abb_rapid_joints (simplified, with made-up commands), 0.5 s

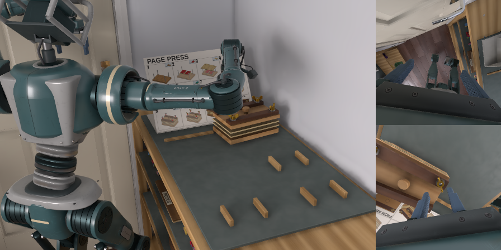R joints 60 97 -48 107 97 -101 110, 327 -497 149, 0 0 -100, -99 14 0, 42. L joints 138 37 -107 100 -51 97 -120, 388 150 310, 0 0 -100, 0 -100 0, 110. Torso joints 371. Base. Camera -982 -743 708, 86 27 -43, 28 -96 -4
T_ROB_R: MoveAbsJ [60.1,97.3,-48.2,107.2,97.2,-100.6,110.0], v10, fine, tool0;
T_ROB_R: g_MoveTo 41.8;
T_ROB_L: MoveAbsJ [138.4,36.7,-106.8,99.9,-50.5,97.3,-120.0], v10, fine, tool0;
T_ROB_L: g_MoveTo 110.0;
Set_torso [371.3];
Set_base [0.0,0.0,0.0];

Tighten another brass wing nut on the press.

T_ROB_R: MoveAbsJ [60.4,89.5,-44.4,105.8,94.4,-105.4,67.0], v80, fine, tool0;
Set_base [-0.2,-0.1,0.0];
